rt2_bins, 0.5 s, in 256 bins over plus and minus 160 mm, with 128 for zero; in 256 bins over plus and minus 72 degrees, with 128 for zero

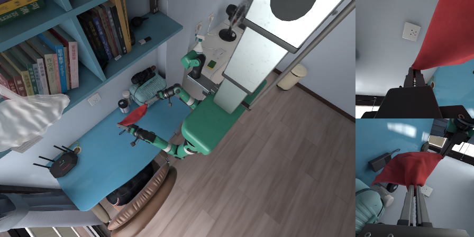R 457 129 1036, 48 78 -41, -6 49 87, 4. L 466 383 1032, 93 31 -18, -5 -38 -92, 3. Base. Camera -55 499 2092, 23 -37 -90, -74 -66 8

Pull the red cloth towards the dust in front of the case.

0 129 128 111 130 139 123 253 129 126 121 129 130 128 255 128 128 128
